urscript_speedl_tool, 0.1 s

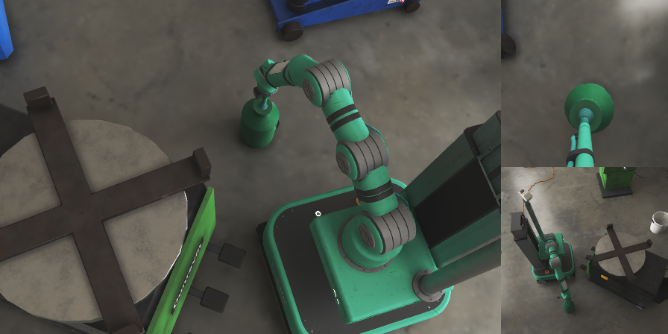R 243 1971 985, 5 99 16, 39 13 -91, 0. Camera 2210, 9 93 35, 100 -10 0

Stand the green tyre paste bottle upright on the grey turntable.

speedl(in_tool([0.002, -0.003, -0.043, 0.00, 0.00, 0.00]), a=5)
rq_move(255)
